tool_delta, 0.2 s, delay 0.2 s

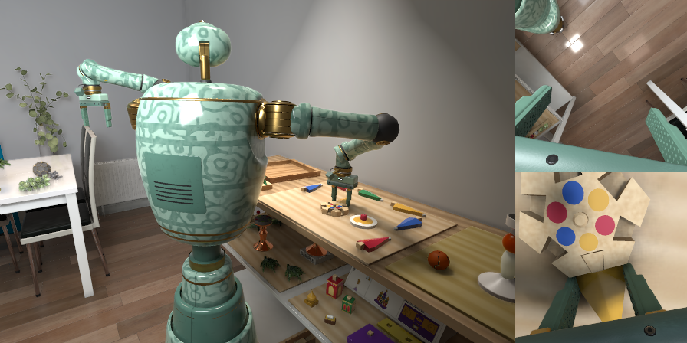R 340 486 1200, 0 100 0, -79 0 61, 49. L -669 173 1310, 0 100 0, -94 0 33, 110. Base. Camera 1372, 0 28 96, 100 0 0

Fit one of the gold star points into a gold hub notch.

R502503501500501520489 L500500500 B500500500
